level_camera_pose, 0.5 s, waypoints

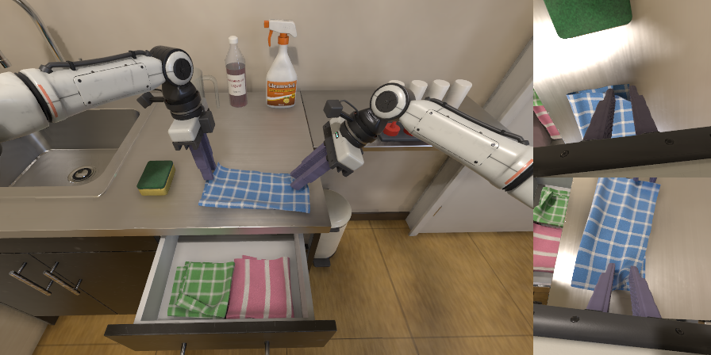R 74 430 411, -57 82 7, 5 -5 100, 24. L -145 433 445, 10 99 -1, 5 0 100, 24. Base. Head 0 46. Camera 1370, 0 72 70, 100 0 0
R518607353443582507505495600024 L464608361510599499505500600024 B500500500 E500500

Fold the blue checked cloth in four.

R523600354443582507505495600028 L464601362510599499505500600028
